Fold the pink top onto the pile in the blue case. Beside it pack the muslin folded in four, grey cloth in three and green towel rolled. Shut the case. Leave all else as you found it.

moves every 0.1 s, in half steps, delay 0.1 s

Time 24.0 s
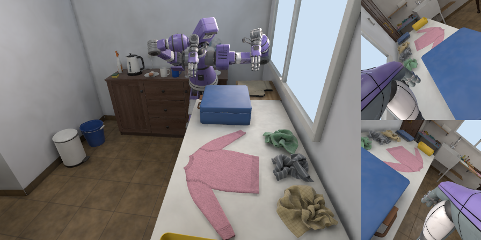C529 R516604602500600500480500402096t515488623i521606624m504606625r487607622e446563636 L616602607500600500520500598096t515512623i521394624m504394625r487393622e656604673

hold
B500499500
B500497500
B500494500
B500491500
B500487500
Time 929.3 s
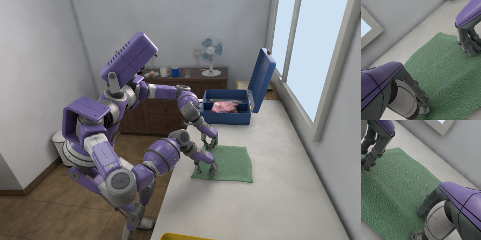C529 R515665426500600501600500497030t515524625i521569625m504569625r487570622e443622366 L524661465500600500407500536000t516464625i521449626m506449625r487453622e493619549

Ri500496500r500495500
R498506499t500506500i500496500m500495500r500495500
Rt500505500i500496500m500495500r500495500
R500508500t500506499i500496500m500495500r500495500
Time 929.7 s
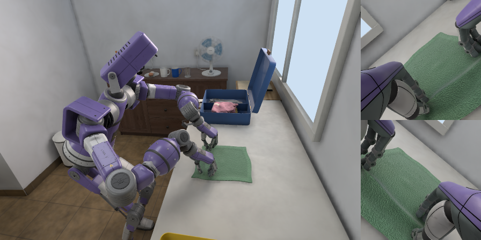C529 R515664426500600501600500497019t515530625i521564625m504563625r487564622e443622366 L524662465500600500407500536000t516464625i521449626m506449625r487453622e493619549

Rt500506499i500496500m500495500r500495500
Rt500505500i500496500m500495500r500495500
Ri500496500m500496500r500495500
Rt500504500i500496500m500496500r500495500
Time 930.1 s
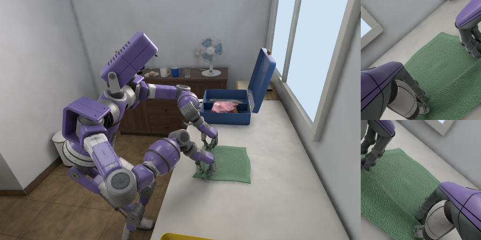C529 R515665426500600501600500497008t515535624i521559625m504557625r487557622e443622366 L525661465500600500407500536000t516464625i521449626m506449625r487453622e493619549

Rt501506500i500496500m500496500r500495500
Ri500495500m500495500r500495500
Rt500502499i500495500m500495500r500495500
Ri500493500m500494500r500495500
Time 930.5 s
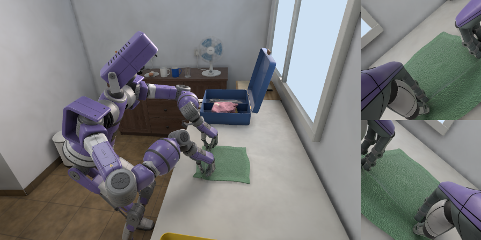C529 R515664426500600501600500497004t515536626i521556626m504554626r487551622e443622366 L524661465500600500407500536000t516464625i521449626m506449625r487453622e493619549

Ri500493499m500499499
Rt500503499i500493498
R496508499499500502500t501517495i499492497m501495498
Rt503530488i499485493m501490496
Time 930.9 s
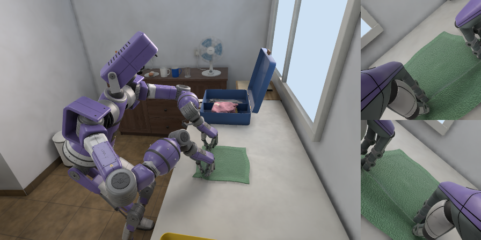C529 R515664426500600501600500497003t515535625i521552626m504553625r487547622e443622366 L525662465500600500407500536000t516464625i521449626m506449625r487453622e493619549

Rt505539480i498478489m501487494
hold
hold
hold
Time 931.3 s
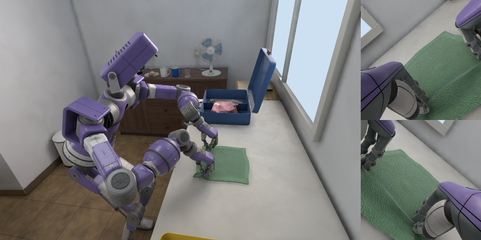C529 R515664426500600500600500497000t515537625i522552626m503551625r487547622e443622366 L525662465500600500407500536000t516464625i521449626m506449625r487453622e493619549

R501508498t505537481
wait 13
R501496498 L502494501500502500500
R503484497498502499500 L502486501499502497500
R505470497499504497500 L502476501
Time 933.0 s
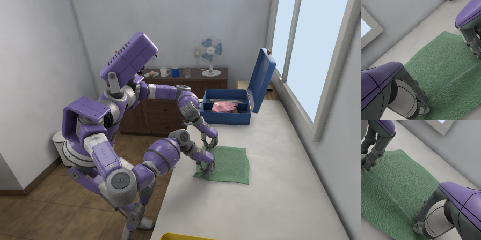C529 R515664425500600500600500497000t515538625i521552626m502551625r487547622e444621366 L525661465500600500407500537000t516464625i521449626m506449625r487453622e493618549

R504458499 L500472500499500497500
R503456499499502497500 L500468500499502497500
R502456501 L500464500
R500456500 L500460500501500498500
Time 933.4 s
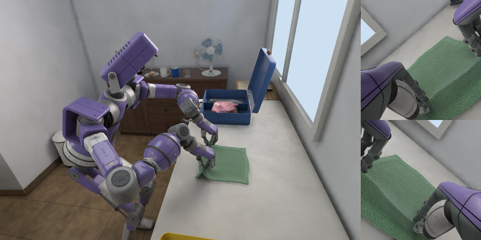C529 R516656425502600499600498495000t515538624i521552626m502551625r487547622e445618366 L525655465502600499407502537000t516464625i521449626m506449625r487453622e493616550

R500456500501500498500 L500460500501500498500
R500466500 L500464500e505478497
R500476500 L500472500501500498500e504480501
R500488500m503488494 L500484500
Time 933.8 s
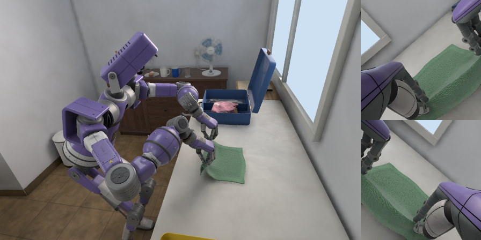C529 R516648425503600500600497495000t515538624i521552626m502551625r487547622e446616366 L525647465503600499407503538000t516464625i521449626m506449625r487453622e494613549

hold
hold
hold
hold
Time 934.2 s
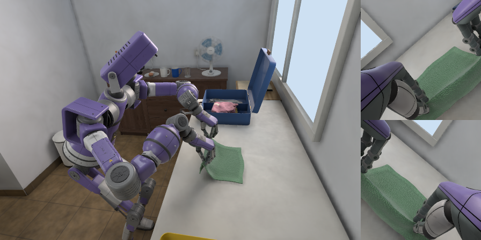C529 R516647425503600500600497495000t515538624i521552626m504551626r487547622e446615366 L525645465504600500407504537000t516464625i521449626m506449625r487453622e494611549

hold
hold
hold
hold
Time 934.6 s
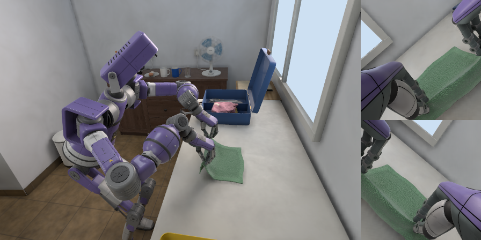C529 R516647425503600500600497495000t515538624i521552626m504551626r487547622e446615366 L525645465504600500407504537000t516464625i521449626m506449625r487453622e494611549

hold
hold
hold
R499486502499500497500 L497488501498500499500
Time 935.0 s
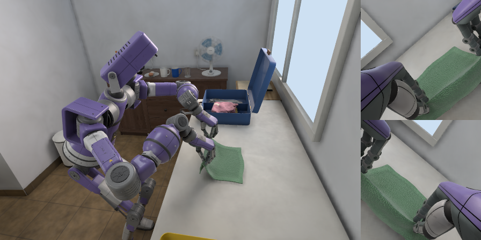C529 R516647425503600500600497495000t515538624i521552626m504551626r487547622e446615366 L525645465504600500407504537000t516464625i521449626m506449625r487453622e494611549

R497470501 L496474501499500497500
R495456503499500496500e505474497 L495460503
R493450502499500496500 L493452502499500497500
R491446501499500496500 L491450501499500497500
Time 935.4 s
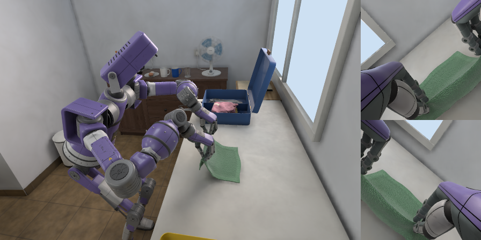C529 R515639425506600499600494495000t515538624i521552626m504551626r487547622e447611366 L524638465505600498407506537000t516464625i521449626m506449625r487453622e495608549

R491446503499500496500 L491450501499498496500
R491446503 L489448501499500496500
R491446503499500497500 L489448503
R488446505499500497500 L489448503501500498500e504468501
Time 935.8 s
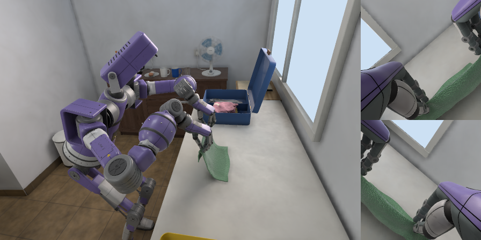C529 R513627426508600498600492495000t515538624i521552626m504551626r487547622e448606366 L522628465508600498408508537000t516464625i521448626m506449625r487453622e496603548

R486448504499500497500 L487448502
R487450502 L486450504501500498500
R487450502499500497500 L487450502499500497500
R489456503e502470501 L489458503
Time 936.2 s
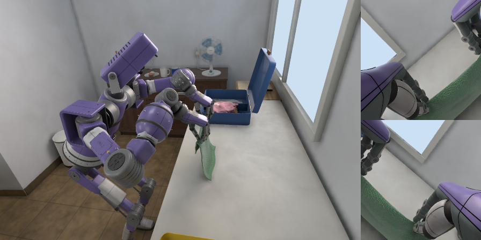C529 R511618426510600498599490495000t515538624i521552626m504551626r487547622e450602366 L520618466509600498408509537000t516464625i521448626m506449625r487453622e496598548

R489468503 L489466501
R494484500
L498494499
hold
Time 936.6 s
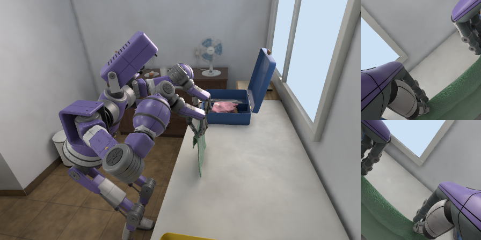C529 R509612427510599497599490495000t515538624i521552626m504551626r487547622e450598367 L518613466510599498408510537000t516464625i521448626m506449625r487453622e496595547

hold
hold
hold
hold
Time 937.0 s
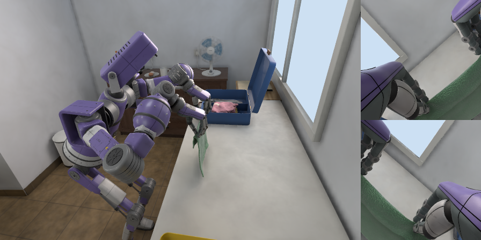C529 R509612427510599497599490495000t515538624i521552626m504551626r487547622e450598367 L518612466510599498408510537000t516464625i521448626m506449625r487453622e496594547

hold
hold
hold
hold
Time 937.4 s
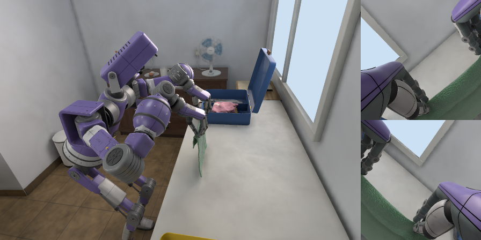C529 R509612427510599497599490495000t515538624i521552626m504551626r487547622e450598367 L518612466510599498408510537000t516464625i521448626m506449625r487453622e496594547

hold
hold
hold
hold
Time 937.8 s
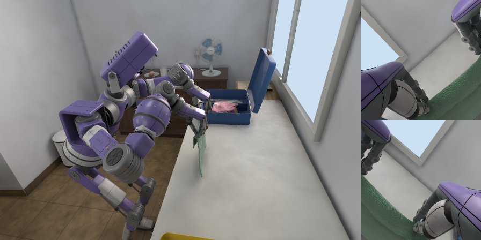C529 R509612427510599497599490495000t515538624i521552626m504551626r487547622e450598367 L518612466510599498408510537000t516464625i521448626m506449625r487453622e496594547

hold
hold
hold
hold
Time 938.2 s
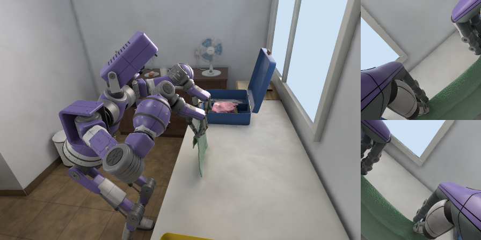C529 R509612427510599497599490495000t515538624i521552626m504551626r487547622e450598367 L518612466510599498408510537000t516464625i521448626m506449625r487453622e496594547

hold
hold
hold
R489508503 L488508505
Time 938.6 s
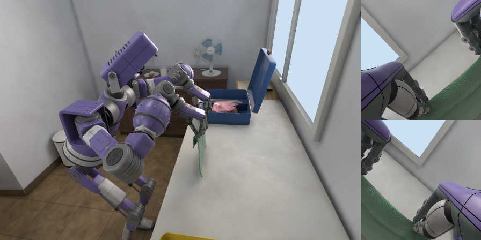C529 R509612427510599497599490495000t515538624i521552626m504551626r487547622e450598367 L518612466510599498408510537000t516464625i521448626m506449625r487453622e496594547

R477518505 L477518505501500498500
R484530505502500501500 L484530505
R500540500 L498540499
R520544496 L520544496
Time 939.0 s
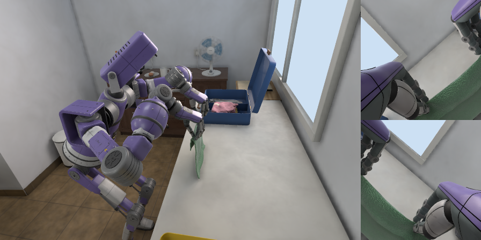C529 R507618428510599498599490495000t515538624i521552626m504551626r487547622e448601366 L515618467511599498408511537000t516464625i521448626m506449625r487453622e496598548

R534540492 L534540492
R540538492 L540538492
R541538490 L543536490
R543536490 L543536490499500502500
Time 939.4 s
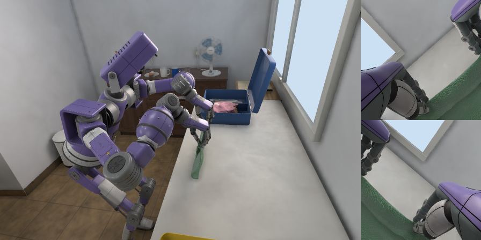C529 R514626426510600498599490495000t515538624i521552626m504551626r487547622e449606366 L523626465510599498408510537000t516464625i521448626m506449625r487453622e496603548

R543536490501500503500 L543536490e501512498
R543536490 L543536490501500503500
R543534490501502503500e510510509 L545532491501500503500
R545534491501502503500 L545534491499500504500
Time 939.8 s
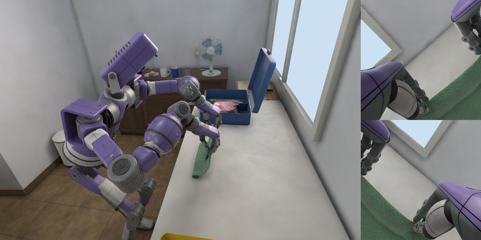C529 R523634424508600499600492495000t515538624i521552626m504551626r487547622e450609368 L532634463508600499407508537000t516464625i521448626m506449625r487453622e496605546

R545532491501500503500 L545534491499500504500
R547534490501500504500 L545534491
R547530490 L545530489501500503500
R547530490501500503500 L547530490501500504500
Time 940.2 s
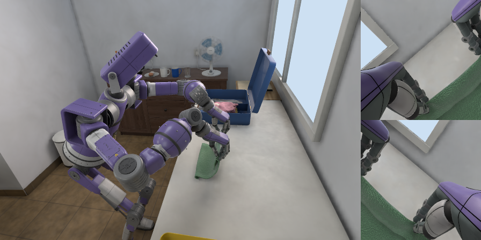C529 R533641422505600499600495495000t515538624i521552626m504551626r487547622e454611372 L541640461505600499407505537000t516464625i521449626m506449625r487453622e497609543

R547530490501500504500 L549528490501500504500
R548528488501500504500 L549528490501500504500
R547526490501500504500 L548526488
R540520492 L541522490501500503500
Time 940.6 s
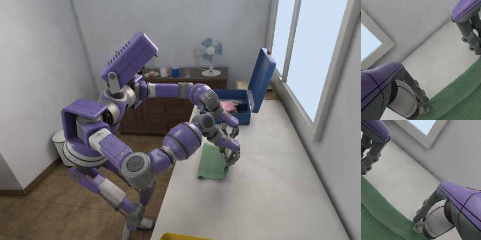C529 R542646420501600500600499495000t515538624i521552626m504551626r487547622e457613375 L550646459502600500407502537000t516464625i521449626m506449625r487453622e498610539

R531514495501500503500 L529514494
R516508497 L516506497499500502500
L506502500e501494498
hold
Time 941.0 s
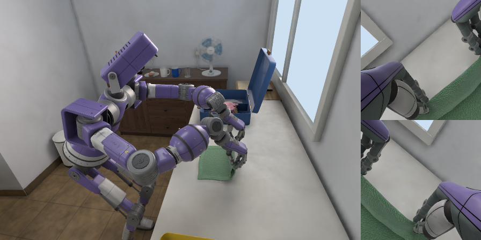C529 R547649419499600500600501495000t515538624i521552626m504551626r487547622e460614379 L556648458500600500407500537000t516464625i521449626m506449625r487453622e499611534

hold
R500500500
hold
hold
R506504500497500495500 L504504499499500496500
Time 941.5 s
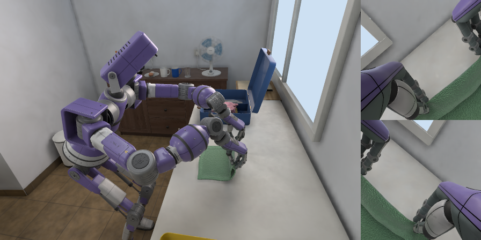C529 R547649419500600500600500495000t515538624i521552626m504551626r487547622e460613379 L555648458500600500407500537000t516464625i521449626m506449625r487453622e499610535

R511508497498500493500 L511510497498500493500
R516510497499500497500 L516512497501500498500
R518510495501500504500 L516512495501500504500
R518510495501500509500 L518510495501500509500
